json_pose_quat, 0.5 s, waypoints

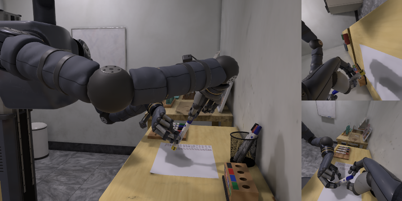R 550 -52 171, -42 21 -88, 29 95 9, 21, tips 15 29 124, 23 65 125, 6 66 125, -10 40 66, -21 39 59. L 504 -30 86, 80 -38 -47, 43 90 0, 10, tips 15 -32 124, 23 -57 125, 5 -57 125, -10 -43 56, -22 -42 51. Base. Camera 473 -866 354, -7 98 -16, 100 7 0
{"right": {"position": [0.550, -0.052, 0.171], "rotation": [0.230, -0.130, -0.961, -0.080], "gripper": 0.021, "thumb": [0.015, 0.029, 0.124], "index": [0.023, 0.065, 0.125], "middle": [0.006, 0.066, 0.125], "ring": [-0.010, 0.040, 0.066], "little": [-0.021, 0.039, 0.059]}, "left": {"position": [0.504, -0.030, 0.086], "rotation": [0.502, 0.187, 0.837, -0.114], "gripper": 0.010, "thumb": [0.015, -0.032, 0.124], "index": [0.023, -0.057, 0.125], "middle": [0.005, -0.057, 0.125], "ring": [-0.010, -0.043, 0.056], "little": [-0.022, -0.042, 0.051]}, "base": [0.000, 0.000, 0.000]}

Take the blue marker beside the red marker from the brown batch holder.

{"right": {"position": [0.546, -0.050, 0.159], "rotation": [0.230, -0.130, -0.962, -0.076], "gripper": 0.023, "thumb": [0.015, 0.028, 0.124], "index": [0.023, 0.066, 0.125], "ring": [-0.010, 0.040, 0.065], "little": [-0.021, 0.039, 0.060]}, "left": {"rotation": [0.501, 0.187, 0.838, -0.112], "gripper": 0.000, "thumb": [0.018, -0.058, 0.113], "index": [0.021, -0.043, 0.119], "middle": [0.006, -0.044, 0.119], "ring": [-0.011, -0.042, 0.056]}, "base": [0.000, 0.000, -0.001]}
